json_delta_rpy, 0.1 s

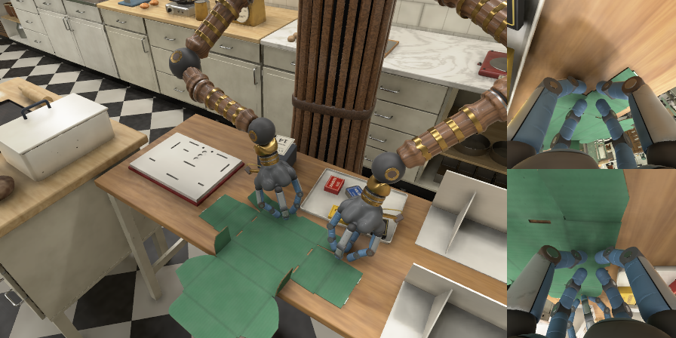R 598 25 26, 17 34 -93, -54 82 20, 29, tips 0 -23 178, 22 0 177, 0 25 179, -25 0 179. L 678 238 27, 33 -20 -92, 29 95 -10, 30, tips 0 25 179, 25 0 179, 0 -25 179, -24 0 179. Base. Camera 1333 276 863, -69 -33 -65, -41 91 -3

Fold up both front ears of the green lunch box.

{"right": {"grip": 0.20}, "left": {"position": {"x": -0.7, "y": -2.3, "z": -0.3}, "rotation": {"roll": -1.4, "pitch": 0.3, "yaw": -0.2}}}
